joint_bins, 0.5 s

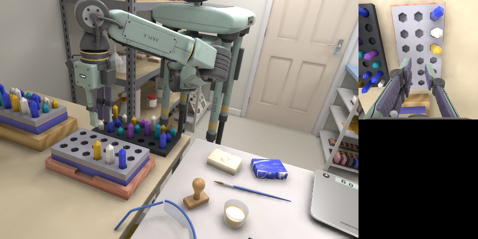R joints -44 115 75 79 67 108 47, 754 -5 1060, 1 0 -100, 100 1 1, 25. Torso joints 601. Base. Camera 1185 398 1370, -82 -34 -47, -42 90 9

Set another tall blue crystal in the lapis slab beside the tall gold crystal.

110 124 109 207 110 110 86 52 128 128 128 128
